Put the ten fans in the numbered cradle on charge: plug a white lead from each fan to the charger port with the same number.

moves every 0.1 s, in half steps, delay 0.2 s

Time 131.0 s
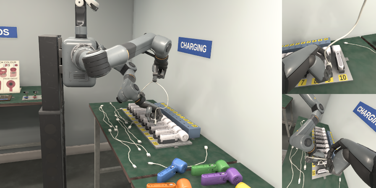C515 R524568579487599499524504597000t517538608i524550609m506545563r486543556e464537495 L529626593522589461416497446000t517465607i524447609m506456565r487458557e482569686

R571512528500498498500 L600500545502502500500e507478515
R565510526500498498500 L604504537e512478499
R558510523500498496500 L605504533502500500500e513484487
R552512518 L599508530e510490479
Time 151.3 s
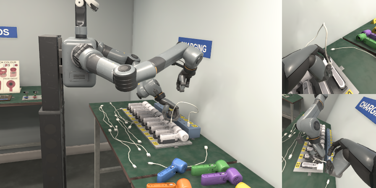C515 R553577575491600497505504600006t517531607i525562609m506544575r487540566e485550510 L546624585503593463401498486000t517463607i525446609m506455564r487458557e487559683

L506526503504468500500
R500500500 L506524501504472498500
L504524502502476498500
L504524502502482500500e496510472
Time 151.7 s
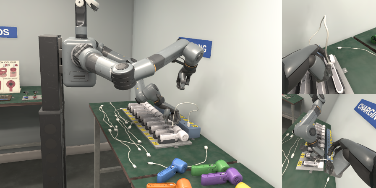C515 R553574572491600497505504600006t517531607i525562609m506544575r487540566e484548508 L548630586513593467408499460000t517463607i525446609m506455564r487458557e486566674

L504522500502486500500e496506476
L502518500
L500516500500496500500
hold
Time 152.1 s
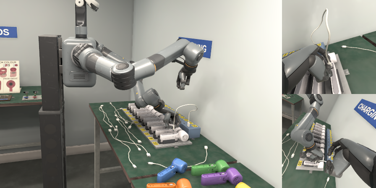C515 R553574572491600497505504600006t517531607i525562609m506544575r487540566e484548508 L549634586518594470414500449000t517463607i525446609m506455564r487458557e485567669

hold
hold
L500504500498498500500
L502510500
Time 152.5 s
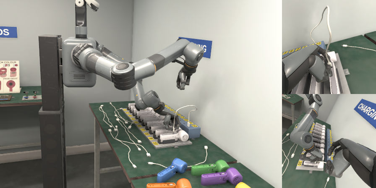C515 R553574572491600497505504600006t517531607i525562609m506544575r487540566e484548508 L550636586518594470415500447000t517463607i525446609m506455564r487458557e484569668

L500510500498498498500
L500508500498498498500
L500508500
L500510500
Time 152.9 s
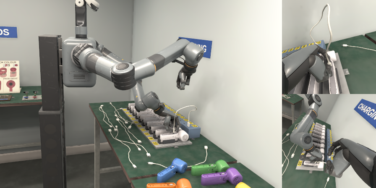C515 R553574572491600497505504600006t517531607i525562609m506544575r487540566e484548508 L550638586519593469416499446000t517463607i525446609m506455564r487458557e484570668

L500512500
L500514500
L500514500
hold
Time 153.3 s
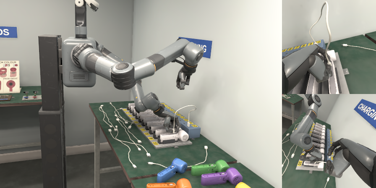C515 R553574572491600497505504600006t517531607i525562609m506544575r487540566e484548508 L550639586520593469416499446000t517463607i525446609m506455564r487458557e483571667

hold
L498510498t503485492i499513491r500499499
L498512496500502500500i499514491
L498516496
L498518498500502502500
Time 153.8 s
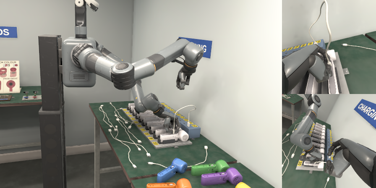C515 R553574572491600497505504600006t517531607i525562609m506544575r487540566e484548508 L550640586520593469416500446000t517463607i525446609m506455564r486457557e483571667

L498518498
L498516498
hold
hold
L498512500
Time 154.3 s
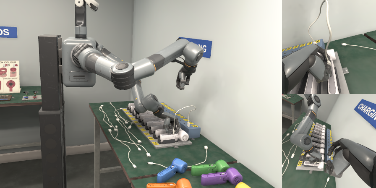C515 R552574572491600497505504600006t517531607i525562609m506544575r487540566e484548508 L550641585520593468415500447000t517463606i525445609m506455564r486457556e483571667

L498510500
L498508500
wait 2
L498504498t502492497i500508496
L498500498t500500499i500501500
Lt500501500i500499500
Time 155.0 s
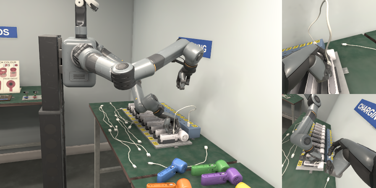C515 R553574572491600497505504600006t517531607i525562609m506544575r487540566e484548508 L550640586519593468415500447000t516463607i525446609m506455564r486457556e483571667

L498500498t500502500i500498500
L498496498496500498500t500502500i500497500
L498490498492500497500t500503500i500497500e503494514
L500488498492500497500t500508502i501491500m500501504r500502504
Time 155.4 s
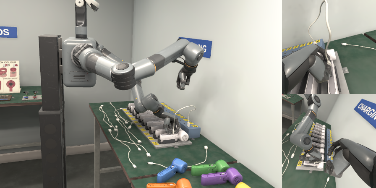C515 R553574572491600497505504600006t517531607i525562609m506544575r487540566e484548508 L549640585519593467415499447000t516465607i525443609m506455564r486457556e483571668

L500490500494500499500t501506501i501491499m500500506r500503506
Lt501505501i501494500m500500506r500502507
L500498500m500500506r500501506
Li500501500m500500505r500500505
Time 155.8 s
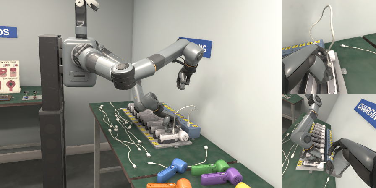C515 R553574572491600497505504600006t517531607i525562609m506544575r487540566e484548508 L549638585521591463415498447009t517471608i526435609m506456568r487459561e483570670

Li500501500m500501504
Lt500497500i500503500m500500503
L500502502t500495500i499505500
L500506502502500500500
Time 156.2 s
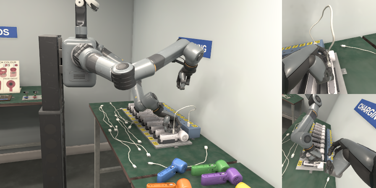C515 R553574572491600497505504600006t517531607i525562609m506544575r487540566e484548508 L549638585521591463415498447009t517472608i526435609m506456574r487460566e483570670

Li500505500
Li500505500
Li500505500
Lt500498500i500505500
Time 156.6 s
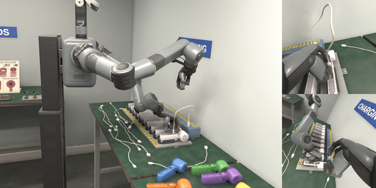C515 R553574572491600497505504600006t517531607i525562609m506544575r487540566e484548508 L549639585521591464415498447003t517467608i525441609m506456575r487460567e483571669

Lt500496500i500501500
L500500500t500496500i500499500
Lt500495500
Lt500500499i500501499
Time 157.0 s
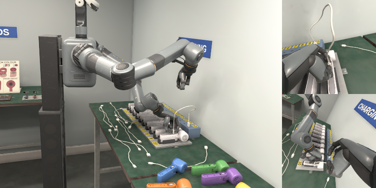C515 R553574572491600497505504600006t517531607i525562609m506544575r487540566e484548508 L549639585521591464415498447000t517464608i525444609m506456575r487460567e483571669

Lt501495496i499507496m500500498r500500499
Lt502490494i499513493m500500497r500500497
Lt503485492i499515491
Lm500500497r500500497
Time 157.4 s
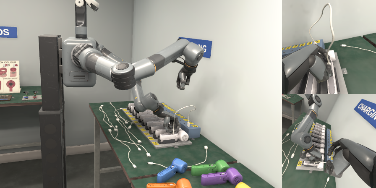C515 R553574572491600497505504600006t517531607i525562609m506544575r487540566e484548508 L549639585521591464415498447000t517463607i525445608m506456574r487460565e483571669

L498502500i499514491m500500497r500500497
L498510500500504498500m500500497
L496516498502504496500m500500497r500500497
L494516499505498490500m500500497r500500497
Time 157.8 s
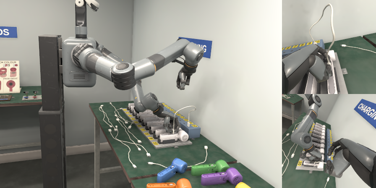C515 R553574572491600497505504600006t517531607i525562609m506544575r487540566e484548508 L550639585521591464415499448000t517463607i525445609m506456570r487460562e483571670

L492516499505494490500
L496514498500496502500t502486493i499515491m500500497r500499497
L500514500495500516500
L500512502494502523500
